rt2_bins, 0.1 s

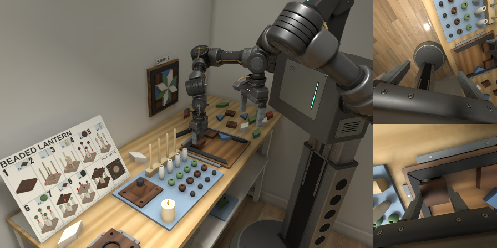R 399 -335 58, -1 0 -100, -77 -64 0, 58. L 317 -19 333, 0 0 -100, 0 -100 0, 110. Base. Camera 838 773 779, -28 -84 -47, -95 31 3

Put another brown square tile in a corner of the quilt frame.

0 128 128 125 128 128 128 143 128 128 128 128 128 128 0 128 128 128
